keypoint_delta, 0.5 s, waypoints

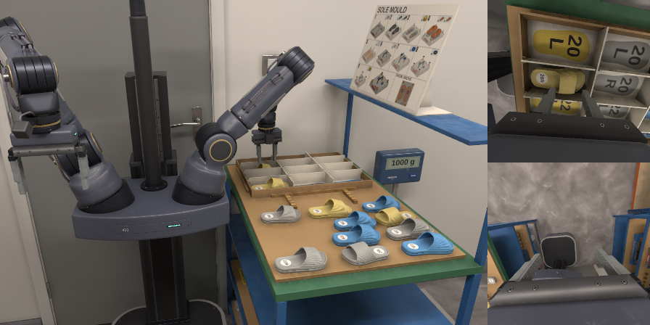R -389 336 737, 0 100 0, -98 0 -18, 110. L 91 557 1469, 4 100 1, 97 -4 24, 51. Base. Camera 642, 0 36 93, 100 0 0

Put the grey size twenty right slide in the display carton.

R500500499499501500499501500 L565483325491501494499498500 B500500500
